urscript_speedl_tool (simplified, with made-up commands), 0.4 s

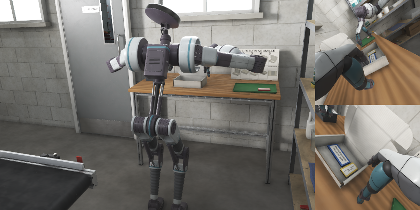R 408 572 2457, 0 100 2, -2 -2 100, 119, tips 22 -13 152, 30 126 155, 5 129 155. L 50 564 2637, 25 96 -10, -90 27 35, 61, tips 21 -17 153, 30 -98 154, 5 -99 154. Base. Camera 1519, -2 33 95, 100 5 0

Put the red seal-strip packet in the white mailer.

right: speedl(in_tool([-0.210, -0.111, 0.011, 0.00, 0.01, -0.56]), a=5)
right: rq_move(0)
right: set_thumb([0.000, 0.000, 0.000])
right: set_index([0.000, 0.000, 0.000])
right: set_middle([0.000, 0.000, 0.000])
left: speedl(in_tool([0.000, 0.000, 0.000, 0.00, 0.00, 0.00]), a=5)
left: rq_move(124)
left: set_thumb([0.000, 0.000, 0.000])
left: set_index([0.000, 0.000, 0.000])
left: set_middle([0.000, 0.000, 0.000])
set_base([0.000, 0.000, 0.000])
